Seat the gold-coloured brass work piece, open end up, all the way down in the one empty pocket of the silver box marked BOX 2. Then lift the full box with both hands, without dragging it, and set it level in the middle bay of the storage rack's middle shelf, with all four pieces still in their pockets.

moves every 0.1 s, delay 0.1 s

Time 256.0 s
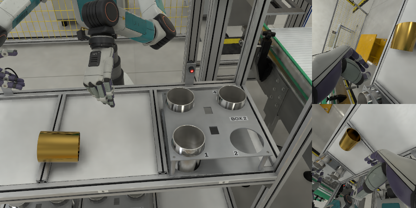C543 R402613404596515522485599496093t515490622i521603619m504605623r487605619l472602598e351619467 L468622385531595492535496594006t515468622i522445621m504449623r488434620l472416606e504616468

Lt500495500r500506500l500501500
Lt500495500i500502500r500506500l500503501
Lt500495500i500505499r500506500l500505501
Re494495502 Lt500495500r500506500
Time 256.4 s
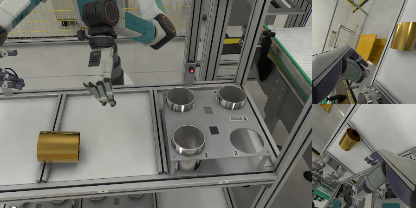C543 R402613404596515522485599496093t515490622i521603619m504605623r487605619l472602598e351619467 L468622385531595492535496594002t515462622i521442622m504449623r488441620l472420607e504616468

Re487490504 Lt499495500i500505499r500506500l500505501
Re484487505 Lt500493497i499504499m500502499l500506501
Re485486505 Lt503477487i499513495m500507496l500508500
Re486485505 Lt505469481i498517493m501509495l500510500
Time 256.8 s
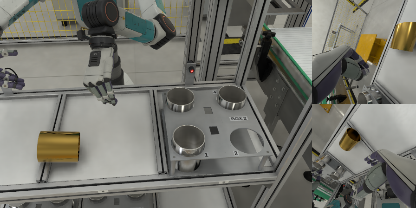C543 R402613404596515522485599496093t515490622i521603619m504605623r487605619l472602598e345614469 L468622385531595492535496594000t515457622i521447621m504449623r488448620l472427608e504616468

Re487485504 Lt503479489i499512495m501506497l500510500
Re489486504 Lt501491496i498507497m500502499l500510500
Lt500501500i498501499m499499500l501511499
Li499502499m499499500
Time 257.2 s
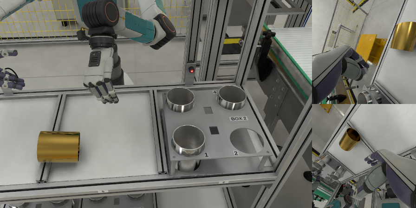C543 R402613404596515522485599496093t515490622i521603619m504605623r487605619l472602598e340609470 L468622385531595492535496594000t515454620i522446621m504450622r488448620l472440608e504616468

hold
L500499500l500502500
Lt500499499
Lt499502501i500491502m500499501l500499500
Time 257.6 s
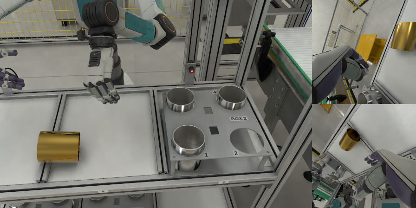C543 R402613404596515522485599496093t515490622i521603619m504605623r487605619l472602598e340609470 L468622385531595492535496594000t515456620i522446621m504450622r488448620l472446607e504616468

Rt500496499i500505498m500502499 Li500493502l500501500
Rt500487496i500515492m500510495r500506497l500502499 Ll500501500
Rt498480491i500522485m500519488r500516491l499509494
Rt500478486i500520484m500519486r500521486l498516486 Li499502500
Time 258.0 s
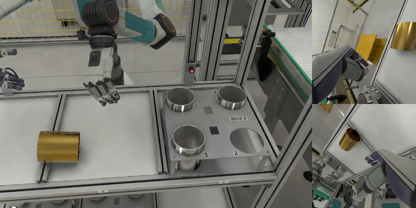C543 R402613404596515522485599496093t515482620i521613615m504611620r487609618l472603598e341609470 L468622385531595492535496594000t515457621i522439623m504448623r488448620l472447607e504616468

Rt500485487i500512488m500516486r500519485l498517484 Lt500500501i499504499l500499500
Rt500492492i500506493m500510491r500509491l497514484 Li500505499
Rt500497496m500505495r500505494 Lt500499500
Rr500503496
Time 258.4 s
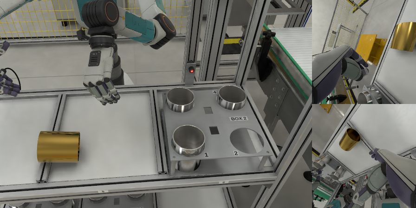C543 R402613404596515522485599496093t514464607i521630600m504631604r487629603l469622579e341609470 L468622385531595492535496594000t515457622i522443622m504448623r488448620l472446607e504616468

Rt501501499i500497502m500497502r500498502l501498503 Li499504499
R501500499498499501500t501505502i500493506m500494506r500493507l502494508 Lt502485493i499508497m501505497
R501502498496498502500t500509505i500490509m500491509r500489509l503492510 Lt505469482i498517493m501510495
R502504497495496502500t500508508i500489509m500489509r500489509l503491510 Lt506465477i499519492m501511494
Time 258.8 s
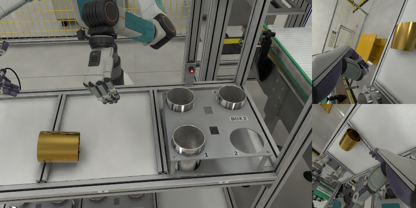C543 R402614404596517523484599494093t515466607i521626603m504627607r487626605l469620582e341609470 L468622385531595492535496594000t515455621i521446621m504449622r488448620l472446607e504616468

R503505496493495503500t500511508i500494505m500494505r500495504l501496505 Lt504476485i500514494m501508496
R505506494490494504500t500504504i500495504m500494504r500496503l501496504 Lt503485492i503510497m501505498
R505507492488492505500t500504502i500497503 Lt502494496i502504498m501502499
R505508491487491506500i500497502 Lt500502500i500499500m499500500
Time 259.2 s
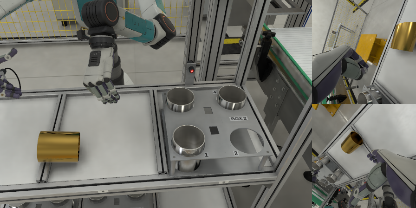C543 R403617401593524528481596480093t515476615i521617611m504618615r487618612l471613590e343608468 L468622385531595492535496594000t514452620i522446621m504449623r488448620l472446607e504616468

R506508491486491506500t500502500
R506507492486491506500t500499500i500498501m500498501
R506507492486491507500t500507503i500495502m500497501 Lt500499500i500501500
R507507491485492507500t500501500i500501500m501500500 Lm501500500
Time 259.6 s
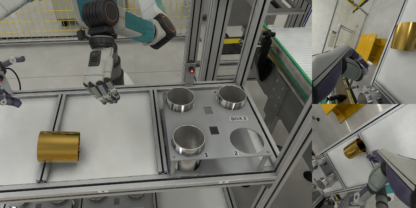C543 R405621398585539534477588458093t515478616i521614613m504616617r487617612l472612591e346607466 L468622385531595492535496594000t514455620i522444621m503449623r488448620l472446607e504616468

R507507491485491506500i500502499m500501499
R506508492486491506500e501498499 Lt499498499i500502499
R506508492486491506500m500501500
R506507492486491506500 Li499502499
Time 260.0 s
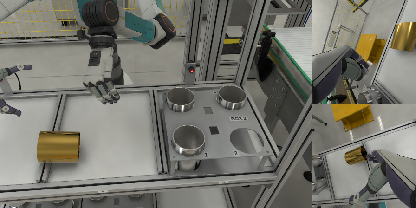C543 R408625393576555535476574437093t515479616i521615612m504616616r487617612l472612591e347607466 L468622385531595492535496594000t515455621i522445621m504449623r488448620l472446607e504616468

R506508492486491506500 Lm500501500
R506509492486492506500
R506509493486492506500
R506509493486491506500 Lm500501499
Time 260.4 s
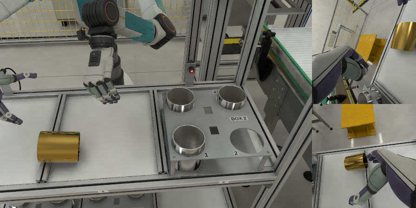C543 R410630390566568532481556420093t515479616i521615612m504617616r487617612l472612591e348609465 L468622385531595492535496594000t514455620i521445621m504449623r488448620l472446607e504616468

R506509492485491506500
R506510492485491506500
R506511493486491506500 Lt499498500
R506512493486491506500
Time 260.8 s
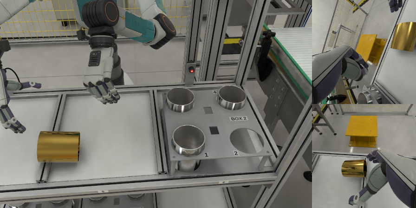C543 R412634386555580524489535407093t515479616i521615612m504617616r487617612l472612591e348611466 L468622385531595492535496594000t514455620i521445621m504449623r488448620l472446607e504616468

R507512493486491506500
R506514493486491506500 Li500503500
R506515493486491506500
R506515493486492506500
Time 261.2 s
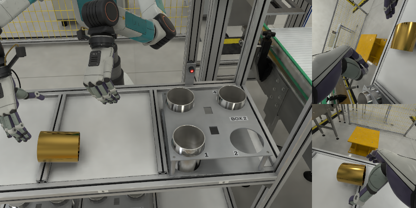C543 R415641382544589513501514401093t515479616i521615612m504617616r487617612l472612591e348615467 L468622385531595492535496594000t514455621i522445621m504449623r488448620l472446607e504616468

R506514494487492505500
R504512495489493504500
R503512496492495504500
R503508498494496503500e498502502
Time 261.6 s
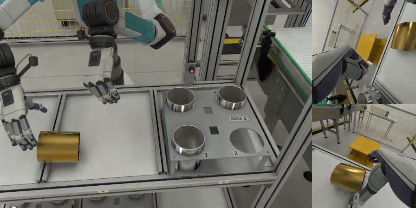C543 R417647379536593501512497401093t515479616i521615612m504617616r487617612l472612591e348619468 L468622385531595492535496594000t514455621i522445621m504449623r488448620l472446607e504616468

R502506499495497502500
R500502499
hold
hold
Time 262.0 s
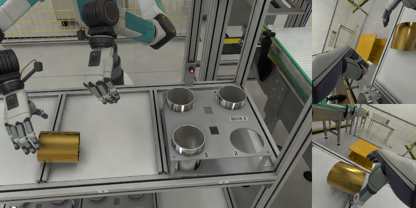C543 R417650378534594497515491402093t515479616i521615612m504617616r487617612l472612591e347619469 L468622385531595492535496594000t514455621i522445621m504449623r488448620l472446607e504616468

hold
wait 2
R501503501t500501500i500499500m500499500r500498502l500498501 Lt499504501i500497501m500496501r499495501l498495501
R502507501t500507503i500496502m500497501 Lt498528505i501475503m498472504r498475504l495477501
R503513500t500501500i500498501m500498501r500499501l500499501 Lt498554501i503452497m498453500r499453500l496456493
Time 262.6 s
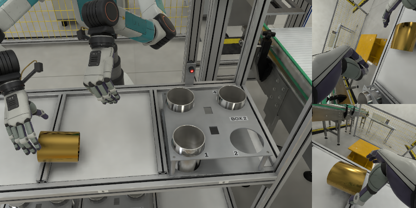C543 R418651378534594497515491402093t515481617i521613613m504615617r487615614l472610592e347620469 L468622385531595492535496594007t513462623i522439623m503441625r486440622l470439608e504616468

R503517500t500505502i500498501r500499500 Lt499556495i499450492m501448494r500448494l501456488
R504520500t500514504i500494502m500496501 Lt500538492i498467490m502467493r502464492l502471488
R504520500t501525506i500489504m500493502 Lt502518493i498487493m502482494l502486491
R504518500t500497499i500501499m499500500 Lt502506497i499497497r501494497l502493495
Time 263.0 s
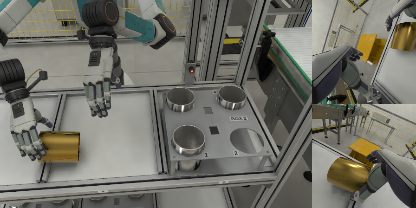C543 R419660378534594497515492401093t515495621i521607616m504611618r488614614l472610592e349624469 L468622385531595492535496594093t513517619i521389616m504390620r487389616l470395596e504616468

R504515500t500488496i500506498m500502500r500499501l500499501
R503512500t499485496i500504500m500500502r500496503l500496503
R502507500i500500501l500495503 Lt501500500
R500503501t500497499i500496503m500496503r500494503l500496503
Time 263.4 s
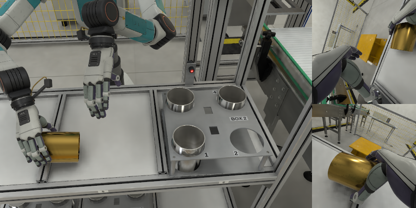C543 R421665378534594497515492402093t515483618i521610615m504611620r488611616l472607595e351626469 L468622385531595492535496594093t515518618i521389614m504387618r488387615l472391593e504616468

R500501501i500495503m500495503r500494503l500495503
Ri500495503m500495502r500497501l500496503
Ri500494503m500494502r499500500l500496503
Ri500495502m500495501r500501500
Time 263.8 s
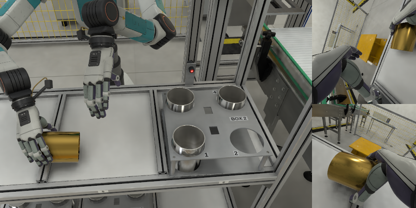C543 R421665378534594497515491402093t515482618i521605619m504605623r488609618l472602598e351626470 L468622385531595492535496594093t515518618i521389614m504387618r488387615l472391593e504616468

Ri500499500m500495500l500497502
Rm500496500l500497502
Rm500496500r500499500l500497502
Rt500511503i500494502m500498500r500494502
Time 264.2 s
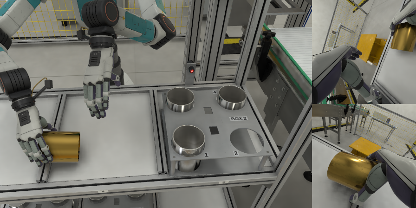C543 R421665378534594497515491402093t515482618i521604619m504601623r488610618l472598600e351626469 L468622385531595492535496594093t515518618i521389614m504387618r488387615l472391593e504616468

Rt501528506i500485504m500493501r500493503
Rt502544503i499477504m500488501r500493502
Rt502543499i499476504m500488501r500493502
Rt502546498i499471503m500481499l500499500
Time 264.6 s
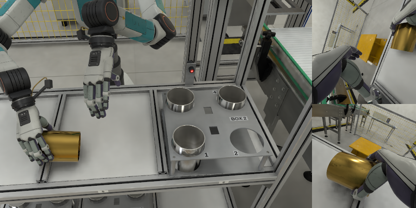C543 R421665378534594497515492402089t515494622i521599621m504597623r488603620l472597601e351626469 L468622385531595492535496594093t515518618i521389614m504387618r488387615l472391593e504616468

R501499500500501501500t503551495l500497502
R503498500499501504500t503553495l500494503
R505496501499500506500m500484498
R508494501499499508500
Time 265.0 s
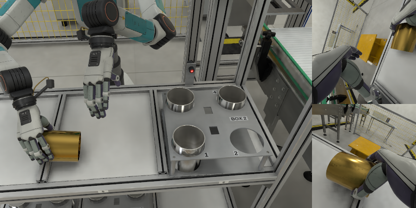C543 R421665378530595497515492401088t515492622i521597621m504595623r487601621l472592603e352626469 L468622385531595492535496594093t515518618i521389614m504387618r488387615l472391593e504616468

R509491500498498511500
R510490500498496512500
R512490498498493513500e514485489
R512491497497491514500
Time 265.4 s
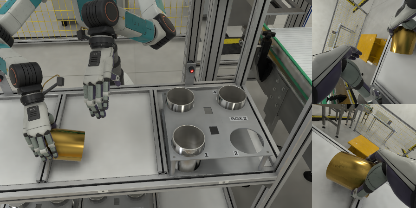C543 R425662378513599496522493403088t516492622i521596621m503595623r487600621l472591604e357621465 L468622385531595492535496594093t515518618i521389614m504387618r488387615l472391593e504616468

R513491498496489514500
R512492499496487513500t501554494i500474502m501484499r500499500
R512493499496487512500
R512494500496487512500
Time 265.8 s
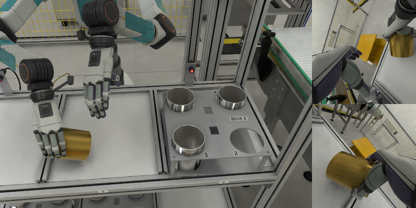C543 R430659377495599491541493409088t516492622i521597621m504595623r488601621l472591604e363617461 L468622385531595492535496594093t515518618i521389614m504387618r488387615l472391593e504616468

R512494502495486512500
R511495503494486511500
R510496504494486510500
R510497505494486509500
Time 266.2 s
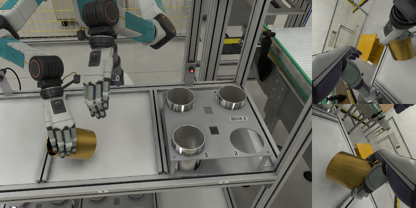C543 R435657377482596480560495420088t516493623i521597621m504595623r488601620l472590604e366614460 L468622385531595492535496594093t515518618i521389614m504387618r488387615l472391593e504616468

R510497506493486509500
R509498507493485509500
R508499507493485508500
R507499508492486508500e493496501
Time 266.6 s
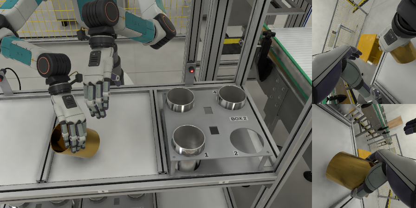C543 R438657379476590465577496436088t516493622i522597621m504595623r488601620l472590604e365614460 L468622385531595492535496594093t515518618i521389614m504387618r488387615l472391593e504616468

R506500510491486508500
R506501511491486507500t500553494
R505501511490487507500 L500499501
R504502511490487507500
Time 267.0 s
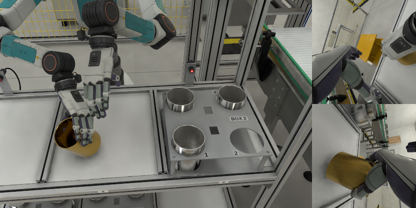C543 R441657383475581447589498454088t515493622i522597621m504595623r488601620l472590604e361614461 L468622385531595492535496594093t515518618i521389614m504387618r488387615l472391593e504616468

R502503512489487506500
R501503512488488505500
R501504513489489505500
R502504512489491505500
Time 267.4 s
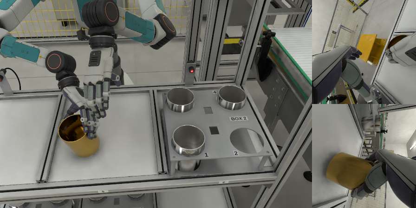C543 R442659388480568430596499472088t515493622i522597621m504595623r488601620l472590604e356616464 L468622385531595492535496594093t515518618i521389614m504387618r488387615l472391593e504616468

R502503511489494504500
R502503510490497503500
R503503508491499503500
R503502507493500503500
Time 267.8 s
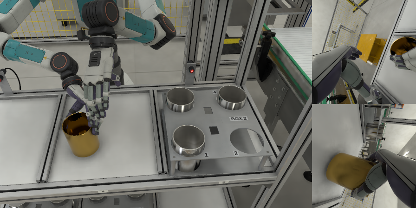C543 R443660391480555419597501477088t515493622i522597621m504595623r488601620l472590604e354622466 L468622385531595492535496594093t515518618i521389614m504387618r488387615l472391593e504616468

R502501505495500502500t502552495i498474502m500483500
R501500504496500501500
hold
hold
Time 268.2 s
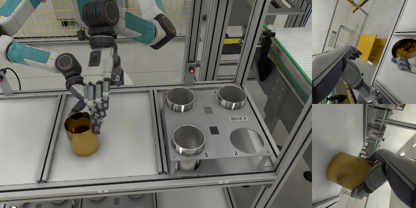C543 R443661393479550416597502477088t515493622i522597621m504595623r487601620l472590604e354624467 L468622385531595492535496594093t515518618i521389614m504387618r488387615l472391593e504616468

hold
R500500501t501527501i499487502m500491500
Rt500501500i501500500m500501500r500501500
Rt500499500i500501500l500501500
Rm500501500r500501500
Rt500501500i499500500r500501500l500502499
R500500501t500500499i500501500m500501500r500501500
Rt500496497i500504499m500505500r500504498l500504498
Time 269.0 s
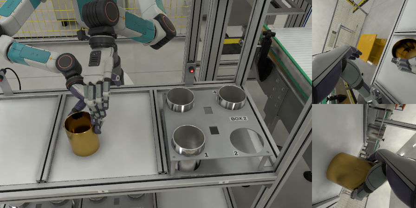C543 R443661393479550416597502477093t514490622i522599621m504598623r487604620l472592603e354625467 L468622385531595492535496594093t515518618i521389614m504387618r488387615l472391593e504616468

Rt503491495i500514494m500513497r500506496l500508496
Rt502487494i500516492m500515494r500510494l500514492
Rt498488495i500511493m500514493r500510494l500516489
Rt498494497i500505495r500509495
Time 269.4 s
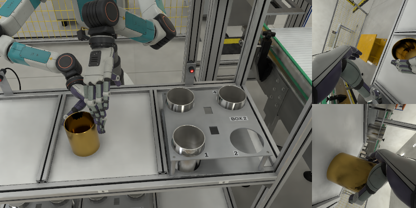C543 R443661393479550416597502477093t516477616i522615614m504613618r487613614l472606595e354625467 L468622385531595492535496594093t515518618i521389614m504387618r488387615l472391593e504616468

Rt499499500i500501498r500505497l500507495
Rt501501500r500501499
Rt501501500
hold
Rt500501500
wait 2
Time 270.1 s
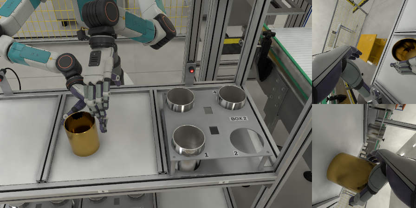C543 R443661393479550416597502477093t514478616i522616612m504617616r487617612l472612590e354625467 L468622385531595492535496594093t515518618i521389614m504387618r488387615l472391593e504616468

R500497501
R501493502
R501486504501501499500e498491497
R501479507502502498500e498487496
R502472509503503497500e498485496
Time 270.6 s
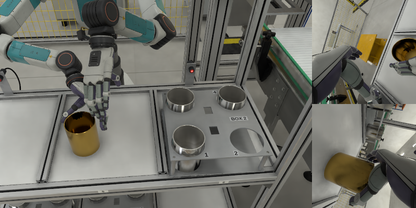C543 R444657394479551417597501476093t514478616i522616612m504617616r487617612l472612590e353621466 L468622385531595492535496594093t515518618i521389614m504387618r488387615l472391593e504616468

R502464511504504496500
R495466510506506495500
R483476506509508492500
R473485503511510490500
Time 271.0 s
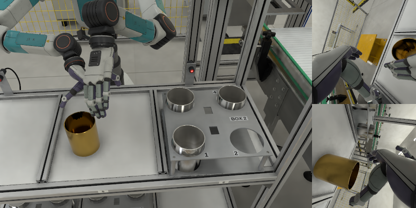C543 R442644399477559423595496469093t514478616i522616612m504617616r487617612l472613590e350615466 L468622385531595492535496594093t515518618i521389614m504387618r488387615l472391593e504616468

R468489501511511490500
R468490500511511490500 L498500501
R467491499511511489500 L495502502500501500500
R467491500511511489500e479490512 L491506504
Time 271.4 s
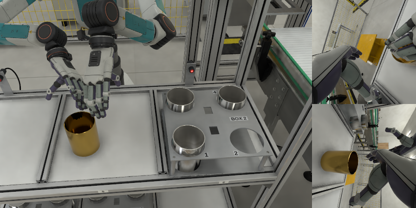C543 R429639399476575438587489453093t514478616i522616612m504617616r487617612l472613590e341613470 L467622385531595492535496594093t515518618i521389614m504387618r488387615l472391593e503617468

R467492500512511490500 L486509506500502500500
R468491500512511490500 L481513507500503500500
R468492500511511490500 L476516509500504500500
R469492499510510490500 L472519510500504500500
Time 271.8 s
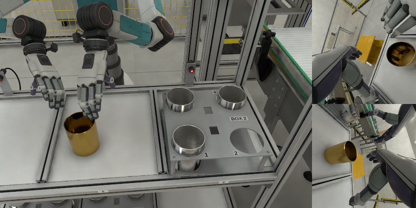C543 R414636400480588456576485437093t514478616i522616612m504617616r487617612l472613590e333609476 L461627387530595491539496592093t515518618i521389614m504387618r488387615l472391593e501621469

R471493499510509491500 L469520511500504501500
R475494500509508492500 L471521510500504501500
R480495500507507494500 L474519508500503500500
R486496500505505496500 L480518505500502500500
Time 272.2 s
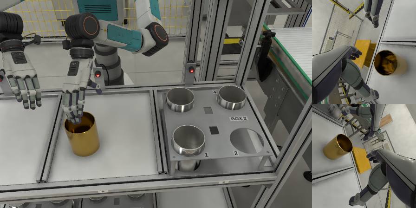C543 R403634400488595471565486425093t514478616i522616612m504617616r487617612l472613590e328607480 L448636391529595490544496590093t515518618i521389614m504387618r488387615l472391593e495627470

R490498500503503497500 L485515502
R495499500 L489512500
L493508500
R500499501500500500500 L496505500
